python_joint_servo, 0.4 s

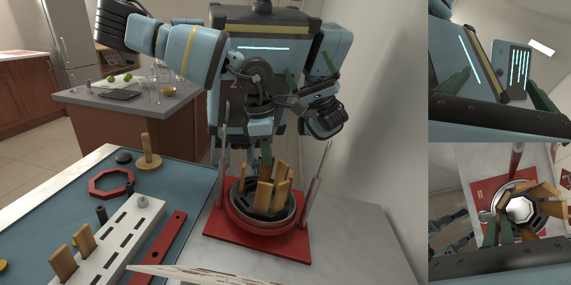R joints 117 27 -109 109 97 -59 10, 429 -41 1043, 10 26 -96, 94 -35 0, 7. L joints -2 12 -10 140 -32 62 -137, 193 113 1234, -18 -58 79, 57 59 56, 110. Torso joints 502. Base. Camera 850 -213 1337, -86 7 -50, 7 100 3
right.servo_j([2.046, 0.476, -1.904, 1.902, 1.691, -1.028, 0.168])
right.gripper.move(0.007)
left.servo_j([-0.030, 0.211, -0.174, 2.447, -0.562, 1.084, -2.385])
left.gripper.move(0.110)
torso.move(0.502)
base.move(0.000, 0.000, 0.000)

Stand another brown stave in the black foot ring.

right.gripper.move(0.022)
